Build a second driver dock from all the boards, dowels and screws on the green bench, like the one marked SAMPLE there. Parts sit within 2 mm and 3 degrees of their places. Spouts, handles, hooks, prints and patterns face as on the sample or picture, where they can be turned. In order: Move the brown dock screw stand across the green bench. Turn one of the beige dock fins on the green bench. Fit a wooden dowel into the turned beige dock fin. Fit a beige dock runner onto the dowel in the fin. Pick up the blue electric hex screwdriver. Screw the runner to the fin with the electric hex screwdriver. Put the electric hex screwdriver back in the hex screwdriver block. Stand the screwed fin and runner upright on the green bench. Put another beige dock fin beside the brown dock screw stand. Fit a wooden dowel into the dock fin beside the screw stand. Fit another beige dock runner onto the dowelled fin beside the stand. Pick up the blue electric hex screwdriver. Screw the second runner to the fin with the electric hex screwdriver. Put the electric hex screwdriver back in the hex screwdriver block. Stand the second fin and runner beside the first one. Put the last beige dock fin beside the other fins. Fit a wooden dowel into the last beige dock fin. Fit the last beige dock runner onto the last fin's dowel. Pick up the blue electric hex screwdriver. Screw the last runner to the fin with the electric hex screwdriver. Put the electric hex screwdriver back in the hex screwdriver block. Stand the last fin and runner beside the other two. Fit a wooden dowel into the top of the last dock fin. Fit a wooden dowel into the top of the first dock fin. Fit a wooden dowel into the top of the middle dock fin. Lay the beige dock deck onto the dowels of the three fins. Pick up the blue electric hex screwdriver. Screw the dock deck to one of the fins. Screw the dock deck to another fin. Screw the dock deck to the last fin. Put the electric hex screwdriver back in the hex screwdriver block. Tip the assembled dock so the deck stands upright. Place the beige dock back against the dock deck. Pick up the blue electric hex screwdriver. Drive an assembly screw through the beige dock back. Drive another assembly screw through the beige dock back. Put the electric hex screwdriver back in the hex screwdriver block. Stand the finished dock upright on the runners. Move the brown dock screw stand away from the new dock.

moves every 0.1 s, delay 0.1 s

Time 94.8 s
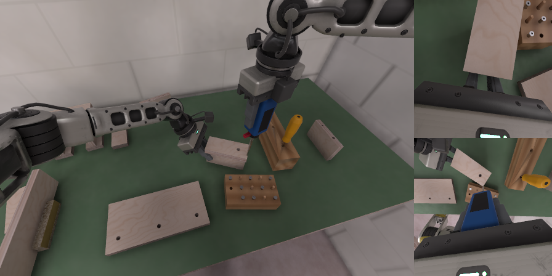C550 R524574321500600500585500553042e592512297 L502627338555582484473500404017e422557301 E500550

R478523474500491500500
R486521484500494500500
R494515492500497500500
R498508497
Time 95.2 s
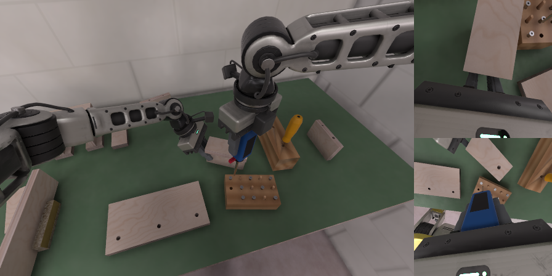C550 R517583312501600500579499561042e587515300 L502627338555582484473500404017e422557301 E500550

R499502500
R500500500
hold
hold
hold
